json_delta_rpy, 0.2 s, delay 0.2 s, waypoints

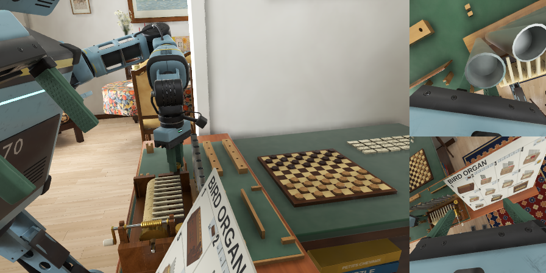R 402 -294 365, 49 11 -87, 3 -99 -11, 110. L 415 157 113, 0 0 -100, -41 -91 0, 23. Base. Camera 561 -511 453, -8 93 -36, 100 7 -5

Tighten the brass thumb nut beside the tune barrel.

{"right": {"position": {"x": -0.6, "y": -0.1, "z": 0.5}}, "left": {"position": {"x": -0.2, "y": -0.2, "z": 1.0}, "rotation": {"roll": 0.0, "pitch": 0.0, "yaw": -32.0}, "grip": 0.28}, "base": {"forward": -0.4, "left": -0.1, "turn_left": 0.0}}
